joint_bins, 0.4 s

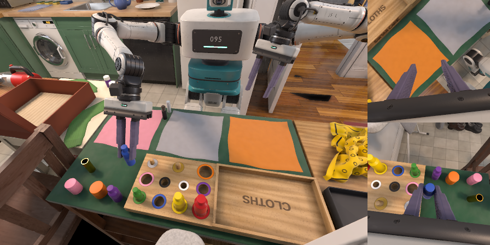R joints 112 36 -112 86 -100 61 55, 663 -208 130, 57 -1 -82, 0 -100 1, 26. L joints 122 65 -88 139 109 -85 42, 332 180 178, 28 -19 -94, -56 -83 0, 62. Torso joints 205. Base. Camera 913 46 553, -69 -19 -70, -22 97 -5

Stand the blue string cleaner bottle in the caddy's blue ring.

113 78 136 71 140 126 114 35 128 128 128 128 128 128 128 124 128 128 128 128
